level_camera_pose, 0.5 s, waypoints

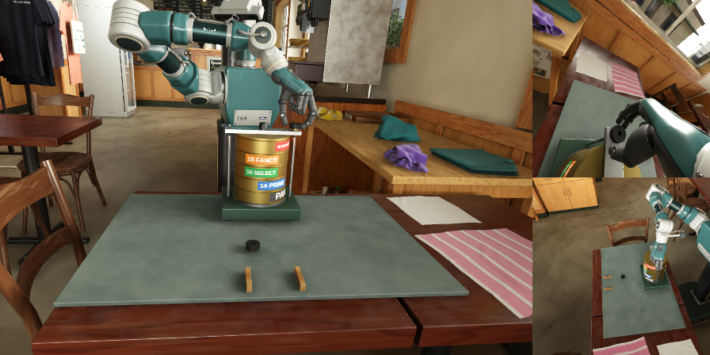R 85 150 896, -2 100 -1, 95 2 -31, 37, tips 16 21 125, 24 73 125, 6 73 125, -10 40 62, -22 40 56. Base. Camera 412, 2 33 95, 100 -6 0
R521537474498600499595502469037t500500500i500500500m500500500r500500500l500500500 B500500500

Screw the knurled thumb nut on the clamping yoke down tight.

R522538474499600499581502559038t500499500m501500500r500500504l501500503
